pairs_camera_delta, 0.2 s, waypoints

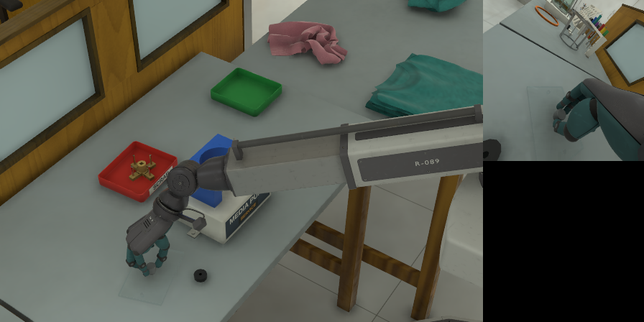R -201 232 1692, 2 74 67, -87 35 -35, 18, tips 15 30 122, 24 63 123, 6 63 122, -9 32 78, -18 32 71. Base. Camera 1337, -2 -74 -67

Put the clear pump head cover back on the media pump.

position x=+0 y=+0 z=+0 grip=-17 thumb thumb_x=+1 thumb_y=+9 thumb_z=-4 index index_x=-1 index_y=-4 index_z=-1 middle middle_x=+0 middle_y=-3 middle_z=-2 ring ring_x=+0 ring_y=-1 ring_z=-3 little little_x=+2 little_y=-1 little_z=-4
